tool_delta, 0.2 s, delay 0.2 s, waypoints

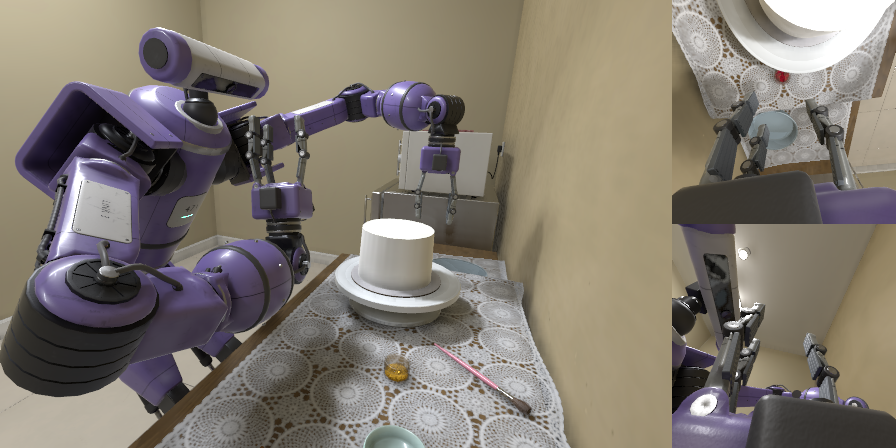R -102 5 640, -7 -95 30, 96 -14 -24, 62. L 258 199 838, 0 100 0, -96 0 29, 62. Camera 391, 1 27 96, 100 -3 0

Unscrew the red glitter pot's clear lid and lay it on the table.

R496512478491532544500 L496499590500500501500
